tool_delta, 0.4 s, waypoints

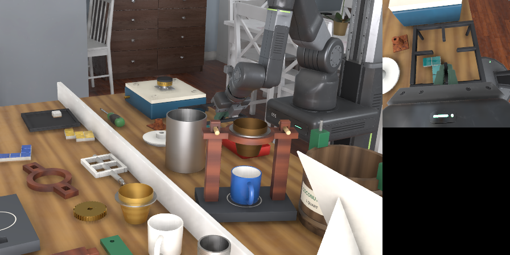R 115 573 1660, -30 78 54, 88 0 48, 8. Base. Camera 1403, 1 34 94, 100 -4 0

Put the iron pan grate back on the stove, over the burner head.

R583498412500500500492 B500500500
